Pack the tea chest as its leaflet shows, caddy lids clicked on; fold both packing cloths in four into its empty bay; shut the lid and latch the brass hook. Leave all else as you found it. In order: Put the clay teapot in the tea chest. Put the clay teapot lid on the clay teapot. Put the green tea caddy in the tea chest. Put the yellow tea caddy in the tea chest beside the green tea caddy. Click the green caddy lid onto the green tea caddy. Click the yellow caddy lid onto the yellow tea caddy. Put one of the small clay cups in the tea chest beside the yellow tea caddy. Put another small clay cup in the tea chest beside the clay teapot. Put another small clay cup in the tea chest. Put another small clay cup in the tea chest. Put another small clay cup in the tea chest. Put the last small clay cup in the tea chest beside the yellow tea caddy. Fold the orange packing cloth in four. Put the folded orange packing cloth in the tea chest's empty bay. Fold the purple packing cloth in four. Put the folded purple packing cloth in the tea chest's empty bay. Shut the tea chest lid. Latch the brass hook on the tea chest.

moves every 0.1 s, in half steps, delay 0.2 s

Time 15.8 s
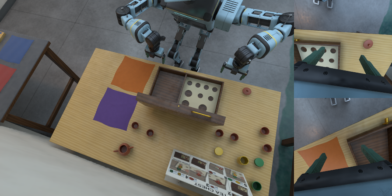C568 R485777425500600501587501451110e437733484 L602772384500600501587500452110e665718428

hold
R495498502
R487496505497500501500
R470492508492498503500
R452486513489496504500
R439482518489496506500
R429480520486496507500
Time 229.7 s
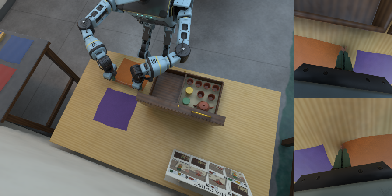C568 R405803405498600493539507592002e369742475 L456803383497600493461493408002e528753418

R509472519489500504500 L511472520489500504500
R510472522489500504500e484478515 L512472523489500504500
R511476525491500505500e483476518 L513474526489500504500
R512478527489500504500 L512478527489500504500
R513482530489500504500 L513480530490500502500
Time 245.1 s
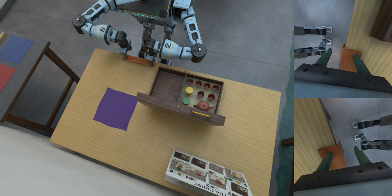C568 R430807462504599510538489592068e357746485 L480808442504599510461511408068e553760420

hold
hold
hold
hold
R500504500 L501504498
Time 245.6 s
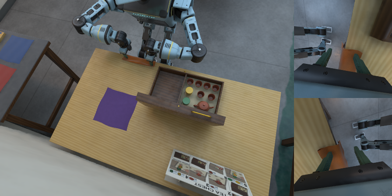C568 R430807462504599511538489592068e357746485 L480808442504599510461511408068e553760420

R498504495 L499504493
R496506489 L497506488
R494506484 L494506484
R493506481 L493506481
R493506481 L494506480
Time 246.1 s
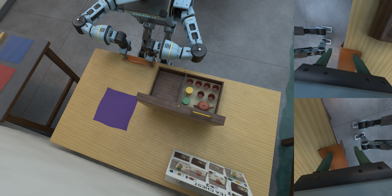C568 R430807461504599511538489592067e357746485 L480808441504599511461511408068e553759420

R491506481 L495506478
R492506479 L493508477
R491508476 L491508476
R491508476 L492508474
R491508476 L492508474
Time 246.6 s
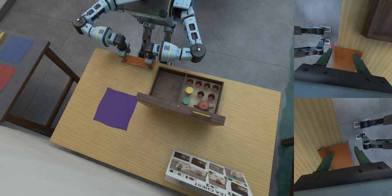C568 R428807456504599511538489592067e357746485 L478808435504599510461511408068e552759419

R489508475 L492508474
R490508473 L492508474
R492508474 L492508474
R492508474 L493508473
R489508475 L493508473
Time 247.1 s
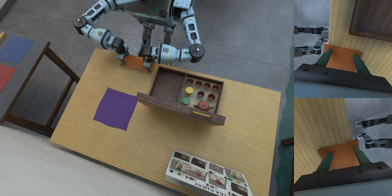C568 R425808449504599511538489592067e358747484 L475808428504599510461511408068e550759419

R489508475 L492508474
R491508476 L492508474
R491510476 L492508474
R490508478 L493508477
R492508479 L492508479503500499500
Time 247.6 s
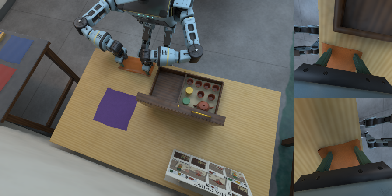C568 R423808443504599510538489592067e359747483 L473808421504599510461511408068e548759419

R494510480 L492508479
R493510481 L494508480
R492508483 L496508480
R493508486 L495508482
R495508487 L496508485
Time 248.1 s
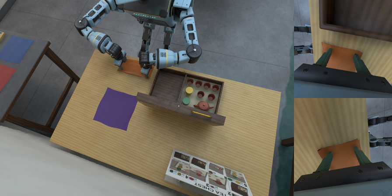C568 R421808437504599510538489592067e361748482 L471808416504599510461511408068e545759418

R496508489 L496508489
hold
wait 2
R500504500 L501502498
R500498500 L501496498
R498486499 L501486498503498499500
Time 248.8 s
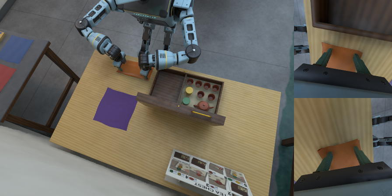C568 R420808435504599510538489592067e362748481 L470808414504599510461511408068e544759418

R496476500 L499476502502496501500
R490470502500502500500 L497476503500490500500
R480472504 L494482504498482499497
R468476503497504501500 L489488504498476499500
R460482506497504501500 L488492503496472498500
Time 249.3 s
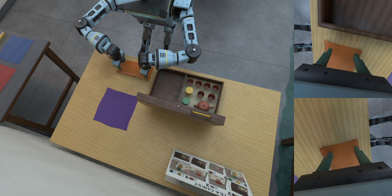C568 R419803435504599511539488592068e361746482 L470804413504599511465512407068e544757418

R454486505497504503500 L487494505496470498500
R451486506497506503500e473488530 L487496505497470501497
R451486506495506502500e472486533 L485496504497470501500
R451488506495504502500e474490532 L487496505496470498500
R449488505497504501500 L487496505496470498500
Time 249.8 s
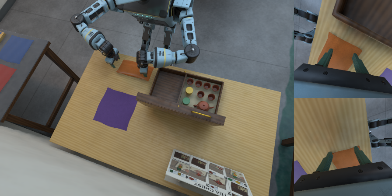C568 R409798436503600508542491590068e354743488 L467802415502600509488510401062e542756418

R449486505497506501500 L487498505498470499496
R451486506495506502500 L487496505497470501500
R451488506495504502500 L487496505496470500500e492492498
R456490504497504503500 L487496505496470498500e487490499
R463490505497504501500 L487496505498468499496
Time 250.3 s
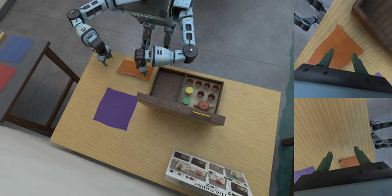C568 R394794438502600504547496588068e347741498 L463801416500600506520506402058e539756417

R472494503499504502500 L488498503498468499500
R484496501499502502500 L487498505496470498500
R493498501 L486498507496470498500
L486498507498470499497
L483502508500470500500
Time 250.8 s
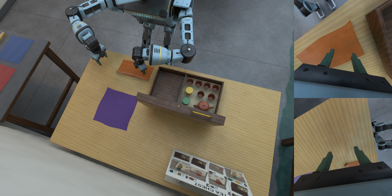C568 R386792439501600501550499587068e344741503 L459800417500600503548502412054e535755417

L479506508500470500500
L478508510500470500500
L477508512500470500500
L478508510500468500500
L476508509500470500497e479498502
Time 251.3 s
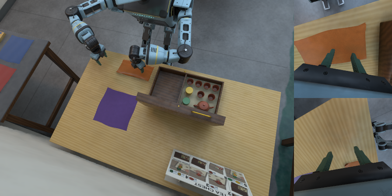C568 R385792439500600501550499587068e344741504 L454800420500600502571501430051e530756418

L476508509500470500500
L478506510500470500500
L480506511500472500500
L482506510500476500500
L487504505500484500500
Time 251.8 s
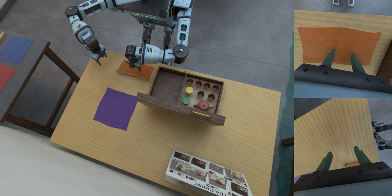C568 R385792439500600501550499587068e344741504 L448803422500600502588501453048e524756418

L492502503500490500500
hold
hold
hold
L500502500
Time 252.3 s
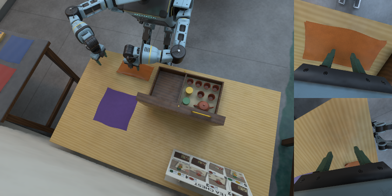C568 R385792439500600501550499587068e344741504 L445803424500600502594500466048e521757419

L500506500
L499508502497500501500
L498510504
L498512504
L497512501498500499500
L497510501
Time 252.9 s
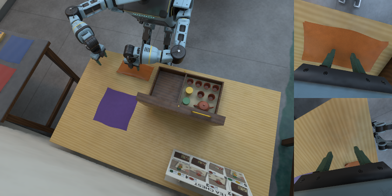C568 R385792439500600501550499587068e344741504 L444805424500600500594500466048e521758419

L499506502
L502504501499500502500
hold
L500500500
hold
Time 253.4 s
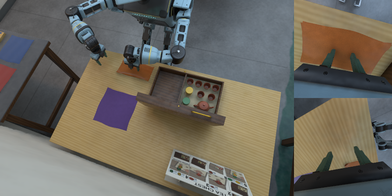C568 R385792439500600501550499587068e344741504 L444807425499600499594500466048e521759419

hold
L500502500
L500506500
L500508500
L500508500
L500506500
